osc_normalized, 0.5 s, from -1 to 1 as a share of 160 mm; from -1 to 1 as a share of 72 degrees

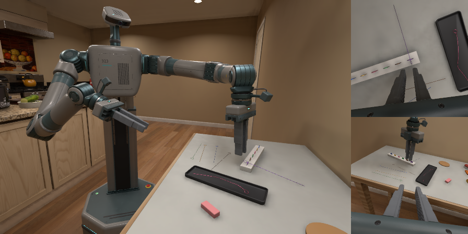R 635 110 128, 36 83 -43, 92 -39 0, 30. L 758 441 57, 4 6 -100, 48 -88 -4, 19. Camera 1265 58 304, -94 26 -22, 26 97 2

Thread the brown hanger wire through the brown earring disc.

[0.000, 0.000, 0.000, 0.000, 0.000, 0.000, 0.53, -0.285, 0.048, -0.002, 0.097, -0.009, -0.432, 0.70]
